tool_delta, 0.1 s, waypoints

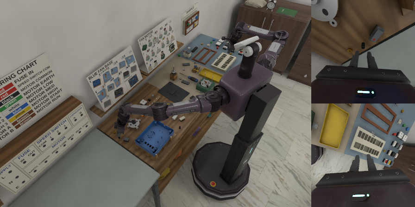R 561 1202 1614, -5 94 34, 15 -32 93, 22. L -359 1374 912, -34 94 -4, 12 0 -99, 24. Base. Camera 1440, -5 76 65, 100 6 0

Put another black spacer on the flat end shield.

R499500500500500500500 L507499517500500500500 B500501500
